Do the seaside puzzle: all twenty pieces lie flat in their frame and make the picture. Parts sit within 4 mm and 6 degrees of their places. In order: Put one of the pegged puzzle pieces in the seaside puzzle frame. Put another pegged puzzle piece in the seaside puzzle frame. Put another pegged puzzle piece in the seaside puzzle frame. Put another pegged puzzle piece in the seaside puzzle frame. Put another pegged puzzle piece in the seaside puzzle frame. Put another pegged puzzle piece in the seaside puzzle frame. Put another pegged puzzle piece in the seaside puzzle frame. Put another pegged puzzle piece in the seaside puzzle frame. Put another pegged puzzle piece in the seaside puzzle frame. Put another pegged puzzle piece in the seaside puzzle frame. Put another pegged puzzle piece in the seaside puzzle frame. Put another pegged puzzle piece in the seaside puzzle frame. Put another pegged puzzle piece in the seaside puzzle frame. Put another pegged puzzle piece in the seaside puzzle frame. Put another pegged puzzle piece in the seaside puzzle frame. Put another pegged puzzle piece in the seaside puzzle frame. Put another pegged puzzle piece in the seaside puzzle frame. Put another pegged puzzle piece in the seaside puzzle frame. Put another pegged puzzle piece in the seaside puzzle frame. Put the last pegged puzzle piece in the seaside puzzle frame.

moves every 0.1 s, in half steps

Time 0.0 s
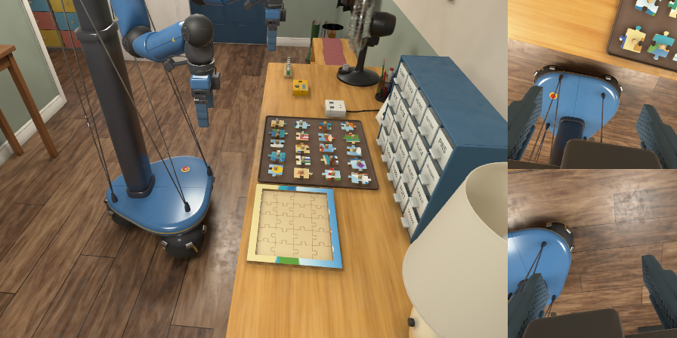C540 R469630457500600500496500400094e416596511 L521618563500600500496500400094e455581603

hold
R498500500 L496500502
R496500498 L493502507
R489500493 L481508524
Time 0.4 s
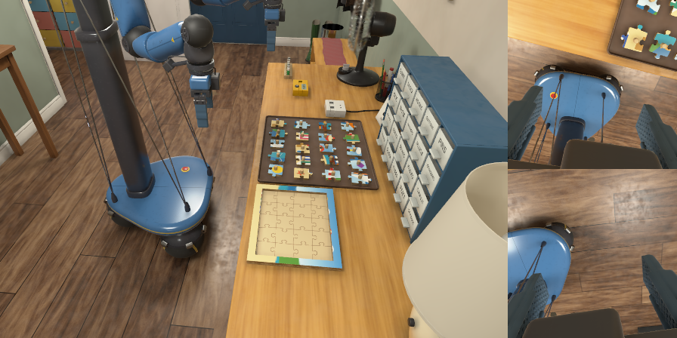C540 R469630456500600500496500400094e416596511 L520619564500600500496500400094e454582603

R482502486 L465516544
R472504481 L445524569
R463506476 L431530588
R456506471 L423534599
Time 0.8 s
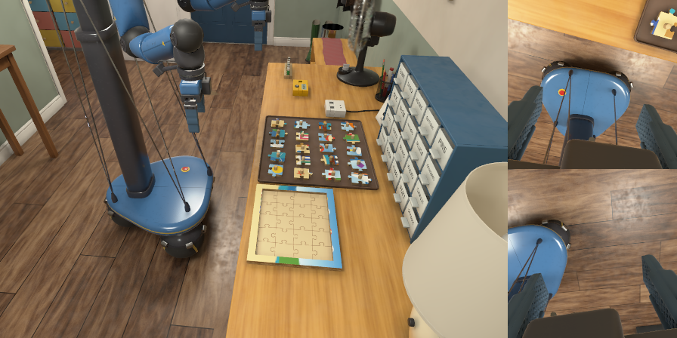C540 R462631451500600500496500400094e415596511 L507625581500600500496500400094e441590613

R456504469 L419532604500500500500
R456504469 L417526604
R458506468 L417522604
R458506468500498500500 L417518604
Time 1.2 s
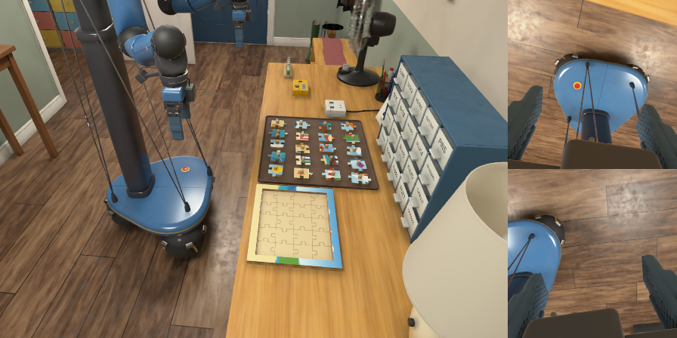C540 R453632444500600500496500400094e413596510 L489630604501600499496499400094e419597626

R456502467 L415514604
R456500467 L417512604
R458502468 L419510602
R463502474 L430506590
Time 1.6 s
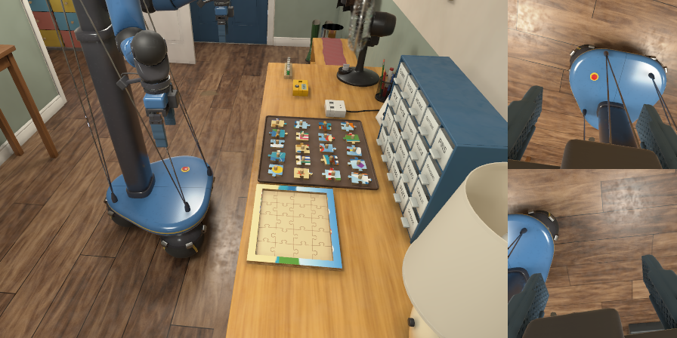C540 R443633437501600501497501400094e412596508 L471632626500600499496499400094e396596630

R469500479 L444504573
R480500486 L463502548
R491500491 L481502526
L493502513
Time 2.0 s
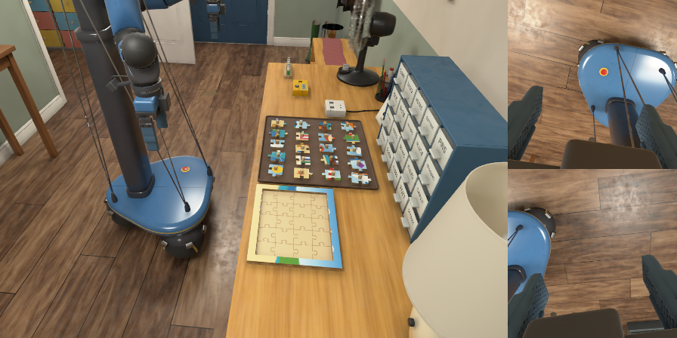C540 R439633435501600501497501400094e412596506 L463633635501600499496499400094e386594626

hold
hold
hold
hold
B502499501
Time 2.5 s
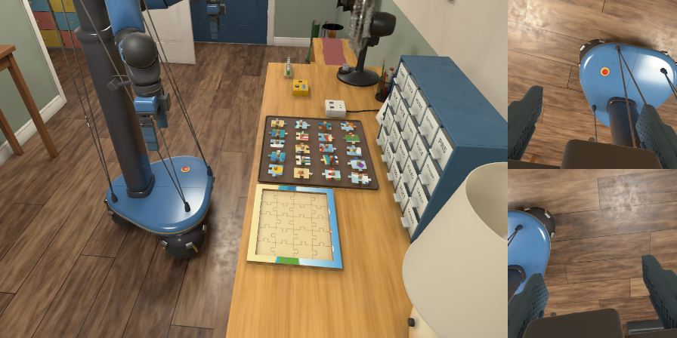C540 R439633435500600500497500400094e412596506 L463633635500600500496500400094e386594626

B507496502
B514491504
R504502498 B521487507
B527484509
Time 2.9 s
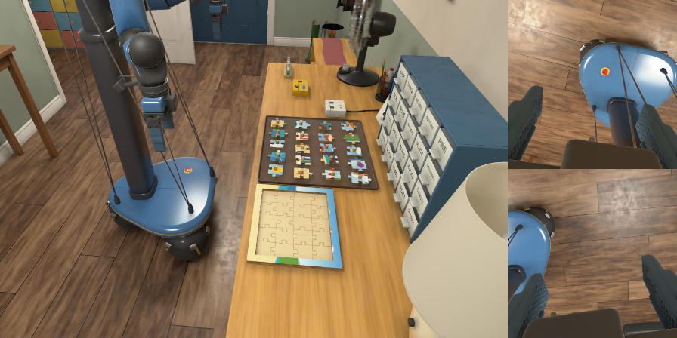C540 R444632433501600500498500400094e418596503 L466633634501600499497499400094e391594622

B532481510
B536479511
B538477512
B539477512
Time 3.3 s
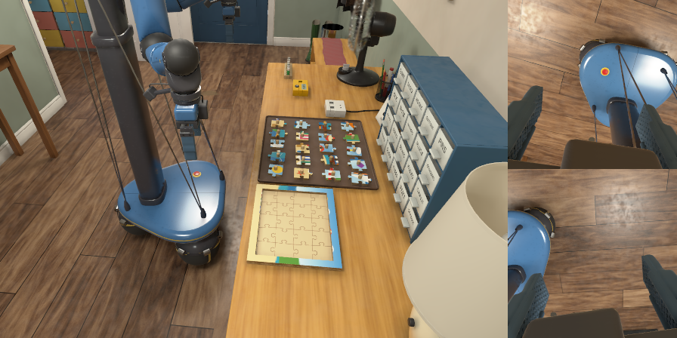C540 R467633424500600500502500400094e436596494 L481633626500600500500500400094e405594613

B539477512
B538478512
B535479511
B531482510
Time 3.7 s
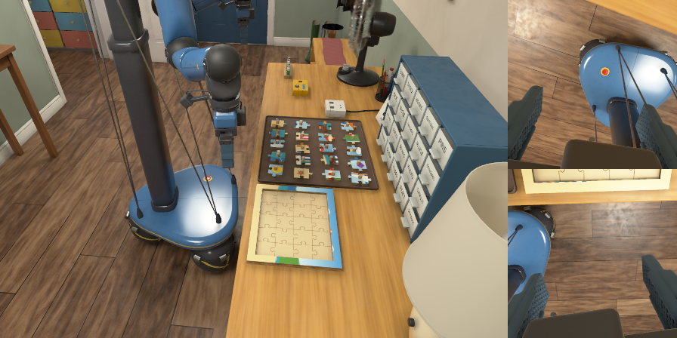C540 R486633417500600500505500400094e455596486 L494633619500600500504500400094e420594603

B525485508
B519488506
B513492504
hold
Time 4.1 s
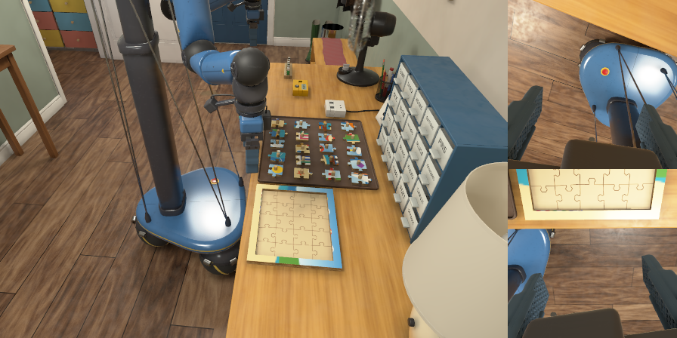C540 R501633413500600501507501400094e466596481 L504633615500600500506500400094e428594598

hold
hold
hold
hold
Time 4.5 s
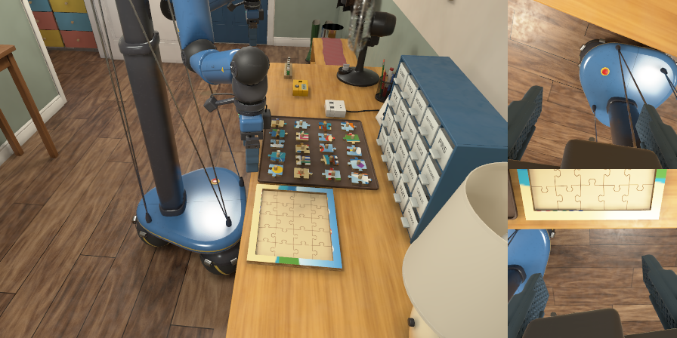C540 R500633413500600500507500400094e466596481 L503633615500600500506500400094e428594598

hold
hold
R500504500 L500504500
R498512500e500514500 L498514500e500514500
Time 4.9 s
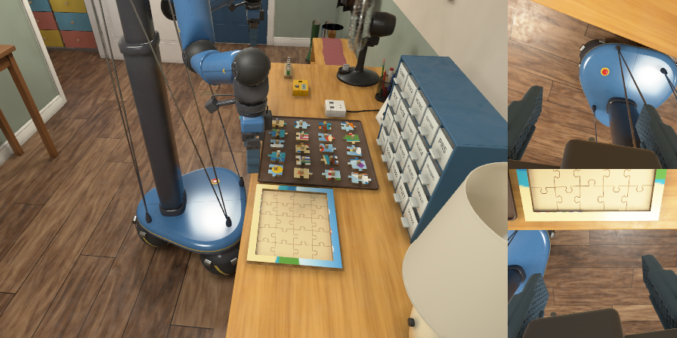C540 R501633413500600500507500400094e466596481 L504633615500600500506500400094e428594598

R498524502e500528500 L498524500e500528500
R500534500e500538500 L500534500e500538500
R502544500e500540500 L502542500e500540500
R502552500e498542502 L500552500e498540498
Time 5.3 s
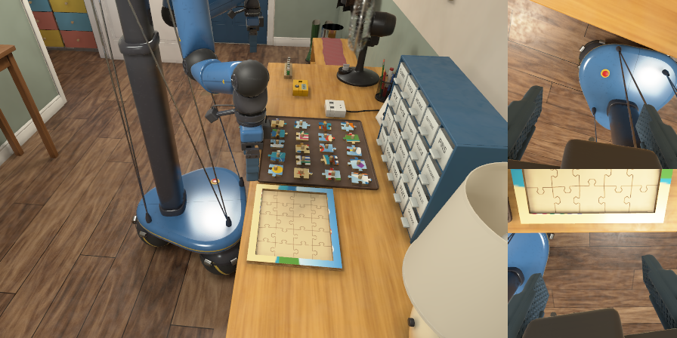C540 R500639413500600500507500400094e466603481 L504640615500600500506500400094e428601598

R500548500e498542502 L500548500e498540498
R498544500e500542500 L500544500e500540500
R498540500e500540500 L500540500e500540500
R498538500e500540500 L498538500e500540500
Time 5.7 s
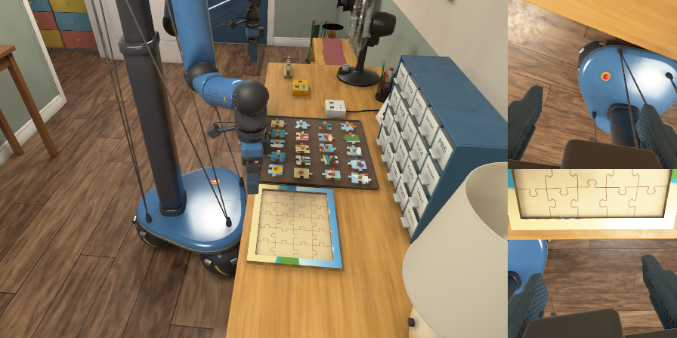C540 R500651413500600500507500400094e465612482 L504651615500600500506500400094e428610598

R500538500e500540500 L500538500e500540500
R500536500e500540500 L500538500e502540500
R500538500e500540500 L500538500e500540500
R500540500e500540500 L500540500e500540500
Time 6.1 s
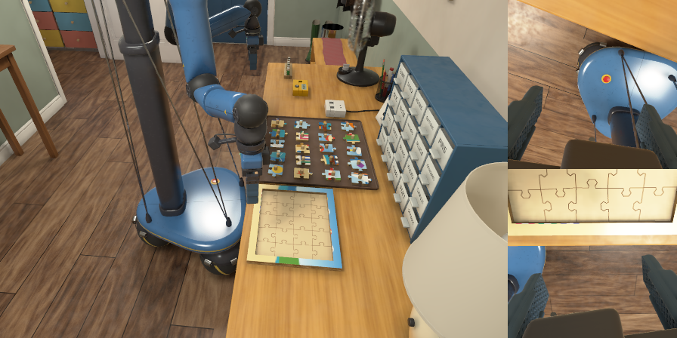C540 R500659413500600500507500400094e465621482 L504659615500600500506500400094e428619598

R500540500e500540500 L500540500e500540500
R500540500e500540500 L500540500e500540500
R500538500e500540500 L500538500e500540500
R500538500e500540500 L500538500e500540500
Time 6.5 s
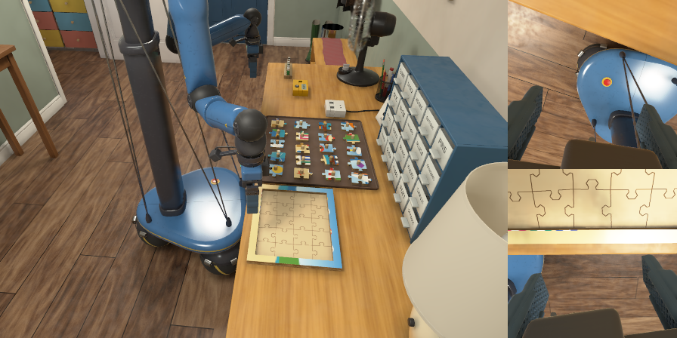C540 R500669413500600500507500400094e465630482 L504669615500600500506500400094e428628598

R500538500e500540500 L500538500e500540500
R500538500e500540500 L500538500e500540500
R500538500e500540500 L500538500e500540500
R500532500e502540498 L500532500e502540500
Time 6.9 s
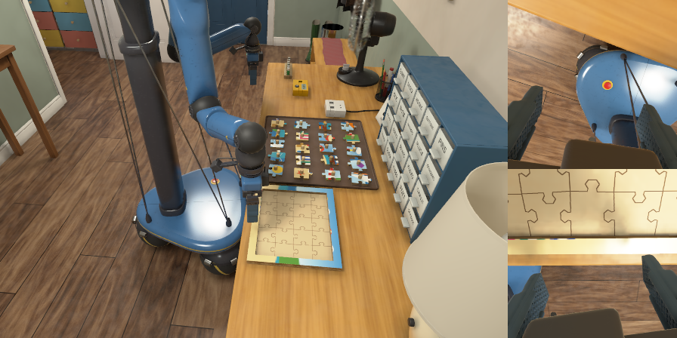C540 R500676413500600500507500400094e465639482 L504677615500600500506500400094e428637598

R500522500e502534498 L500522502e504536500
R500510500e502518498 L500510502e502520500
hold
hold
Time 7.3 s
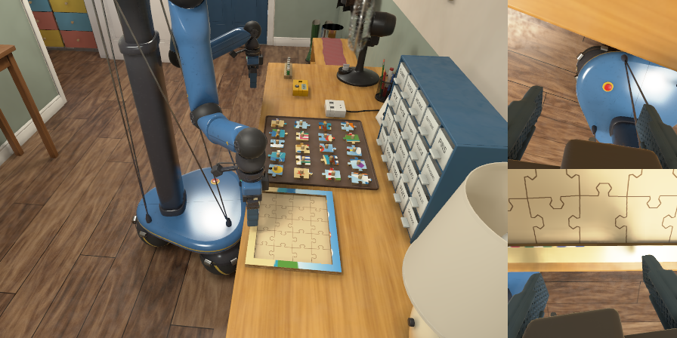C540 R500680413500600500507500400094e466643481 L504680615500600500506500400094e428642598

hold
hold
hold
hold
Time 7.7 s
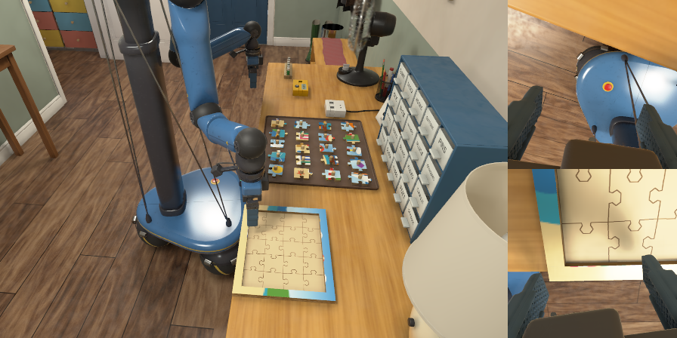C540 R500680413500600500507500400094e466643481 L504680615500600500506500400094e428641598

B500499501
B498492505
B496481511
B495473516
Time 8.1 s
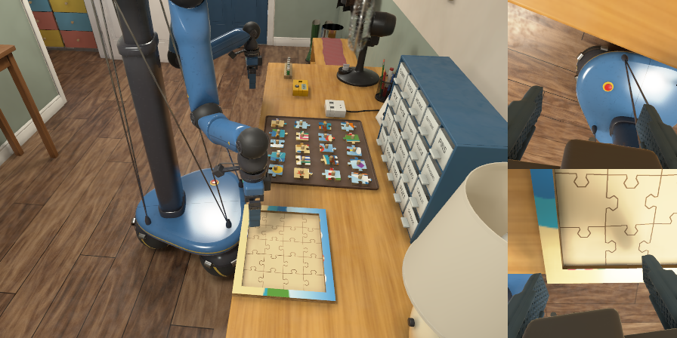C540 R502680411500600500509500400094e466643478 L502681613500600499508499400094e427641594

B495473517
B496479512
L500502502
hold
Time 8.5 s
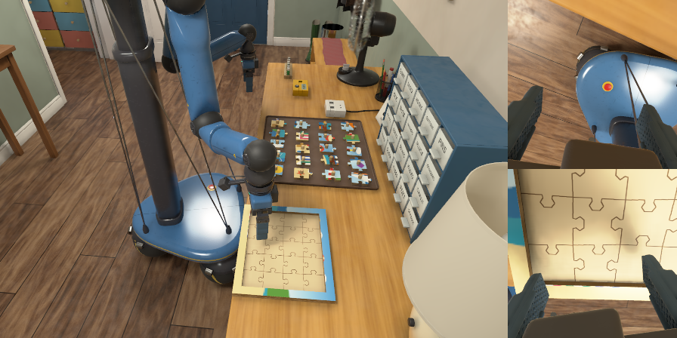C540 R506681402500600501512501401094e468643470 L499680604500600501511501401094e424641584

hold
hold
hold
hold
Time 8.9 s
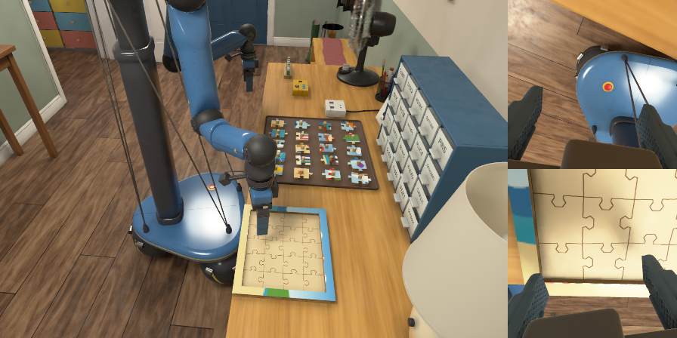C540 R506680405500600500512500401094e468643471 L499681607500600500511500401094e424641585

hold
hold
hold
hold
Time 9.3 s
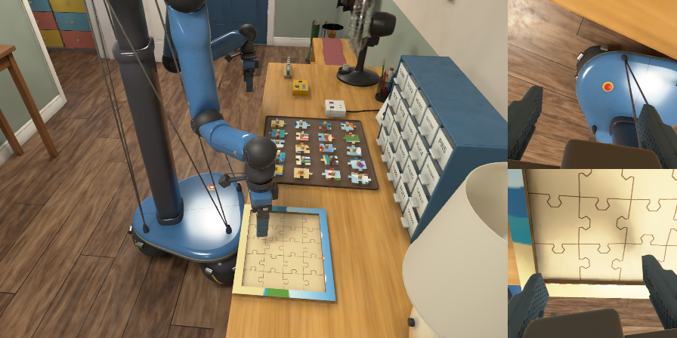C540 R506680404500600500512500401094e468643470 L499681606500600500511500401094e424641585

R504504504500500500460
R509506509500500500460
R525504525500500500460
R543502543
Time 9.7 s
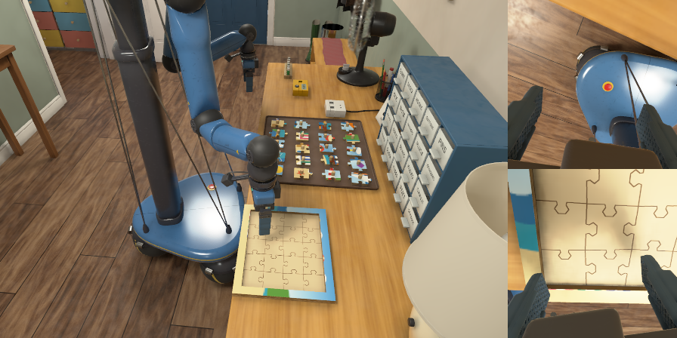C540 R509681407500600500512500401084e468644472 L499681606500600500511500401094e424641585

R564500563500498500460
R577500578500498500460
R584500583500500500472
R584500585
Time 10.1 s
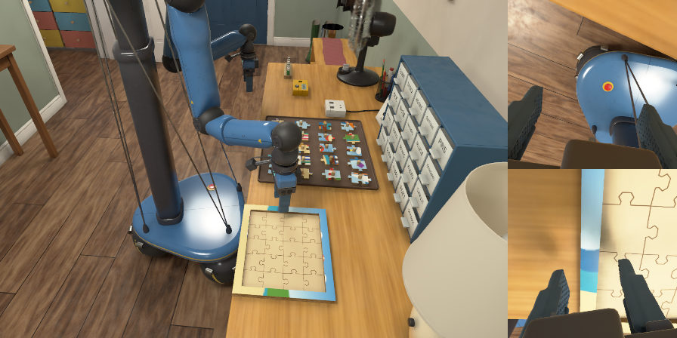C540 R525681423499600500513500401043e469644476 L499681606500600500511500401094e424641585

R586500587
R586500587
R586498587502498498500
R586498587
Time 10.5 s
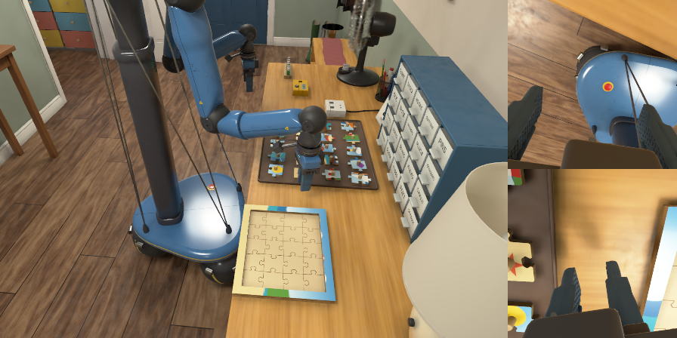C540 R541681439499600499513500401028e475643477 L499681606500600500511500401094e424641585

R588500587
R588500587
R588500587502498500500
R588498587
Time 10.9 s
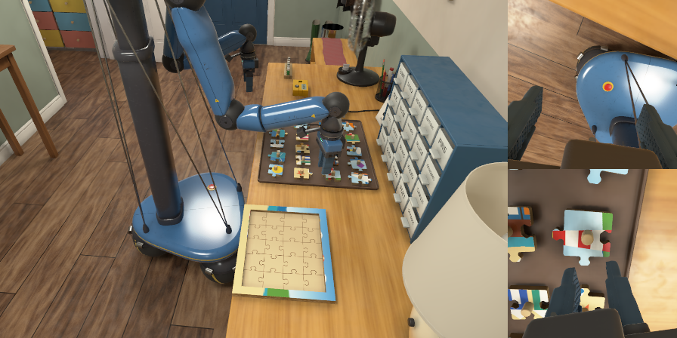C540 R562681461499600500514500401028e487640478 L499681606500600500511500401094e424641585

R586498587
R586498587
R586498585
R582498581
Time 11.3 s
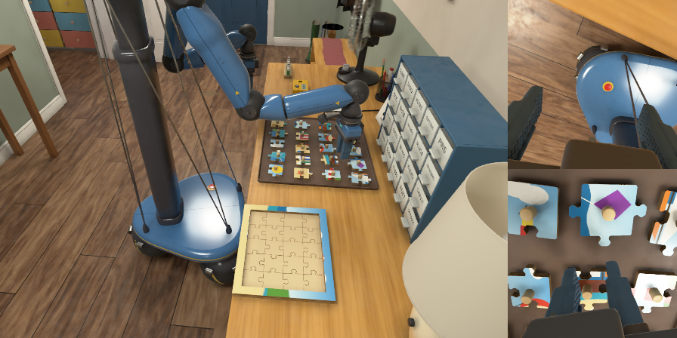C540 R581681480499600500515500401028e503634483 L499681606500600500511500401094e424641585

R570500569500498498500
R554502552
R534504532
R516504514
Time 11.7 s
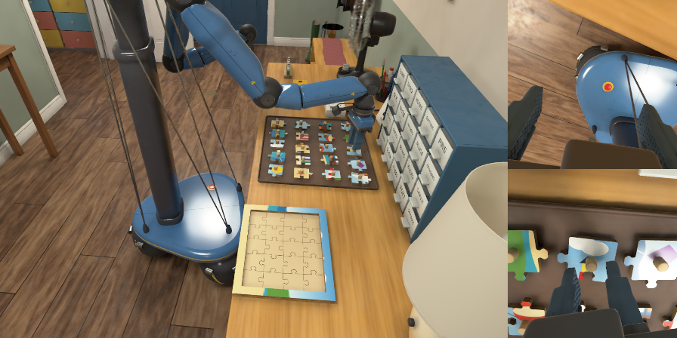C540 R593682492500600499515499401028e513627488 L499681606500600500511500401094e424641585

R506502503
hold
hold
hold
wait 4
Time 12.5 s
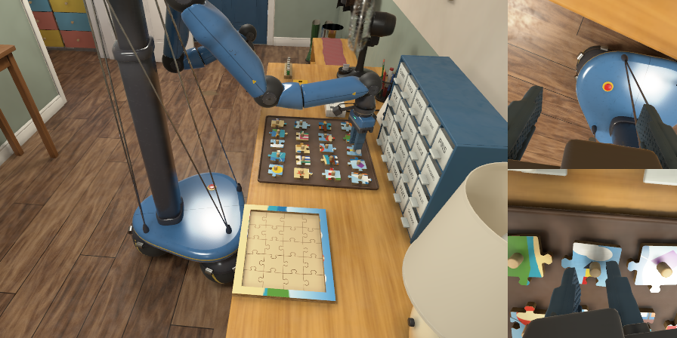C540 R594683493500600500515500401028e514627488 L499681606500600500511500401094e424641585

R498506496
R497514494
R498518496
R500516498
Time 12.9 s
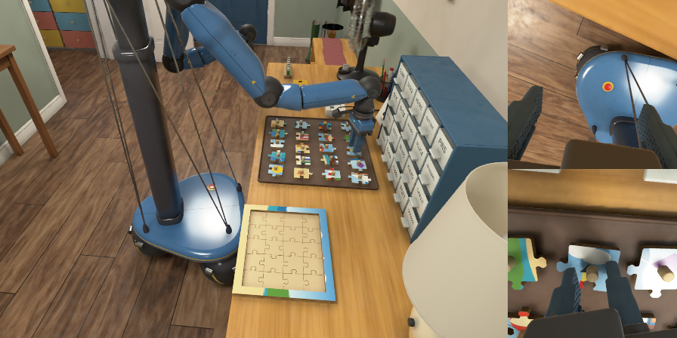C540 R594685492500600500515500401028e514627487 L499681606500600500511500401094e424641585

R500512500
R500508500500500500472
R500504500
hold
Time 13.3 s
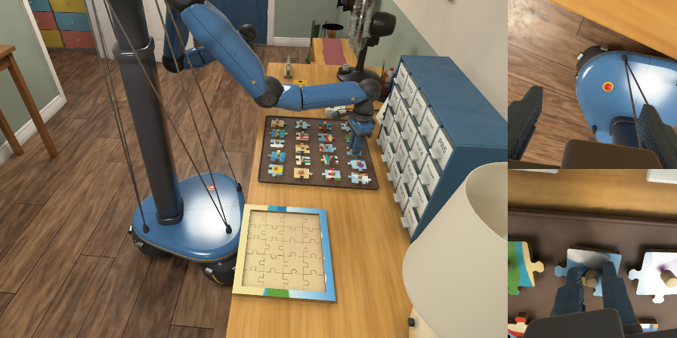C540 R594687492500600500515500401014e514627487 L499681606500600500511500401094e424641585

hold
hold
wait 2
R500492500
R500482500
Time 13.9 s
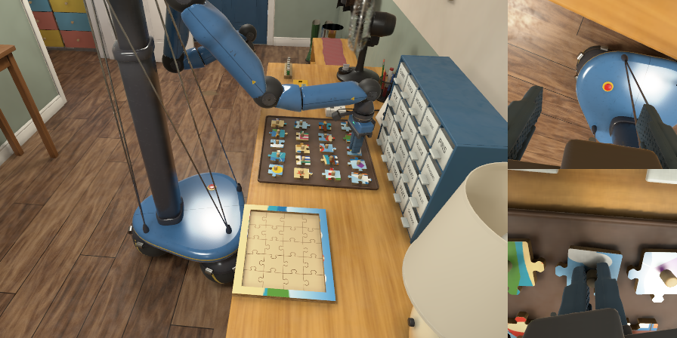C540 R594687492500600500515500401011e514627487 L499681606500600500511500401094e424641585

R498470496
R495462491
R486472469
R476488446
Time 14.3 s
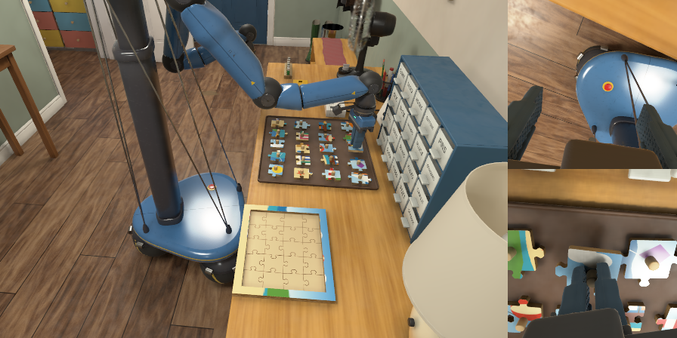C540 R592680489500600500515500401011e512628486 L499681606500600500511500401094e424641585

R467498419
R459500400500498502500
R453500389
R451500385500498500500
